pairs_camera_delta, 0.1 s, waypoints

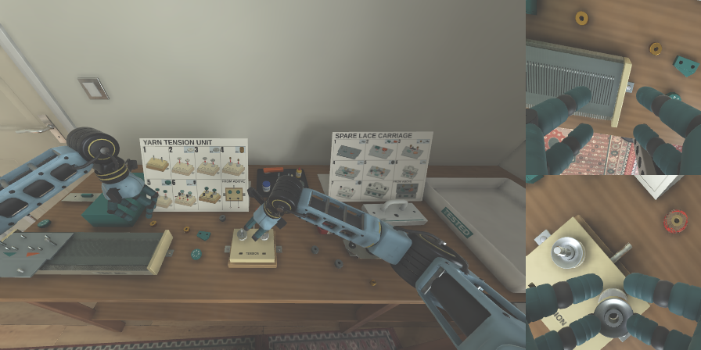R -11 164 580, -29 54 79, 65 -49 58, 13, tips 19 -15 109, 19 15 109, -19 18 110, -19 -18 110. L -359 105 515, 0 76 64, 99 -11 13, 36, tips 19 26 131, 19 -26 131, -19 -26 131, -19 26 131. Base. Head 0 40. Camera 596, 0 -76 -65

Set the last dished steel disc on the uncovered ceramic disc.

R: position x=+0 y=+4 z=+4 rotation rx=+0.2 ry=+0.1 rz=+0.3 grip=-1 thumb thumb_x=+0 thumb_y=+0 thumb_z=+0 index index_x=+0 index_y=+0 index_z=+0 middle middle_x=+0 middle_y=-25 middle_z=-24 ring ring_x=+0 ring_y=+25 ring_z=-24 | L: position x=+0 y=+0 z=+0 grip=-1 index index_x=+0 index_y=+0 index_z=+1 middle middle_x=+0 middle_y=+0 middle_z=+0 ring ring_x=+0 ring_y=+0 ring_z=+1 | base forward=+0 left=-1 turn_left=+0.0 | head pan=-0.9 tilt=-0.4
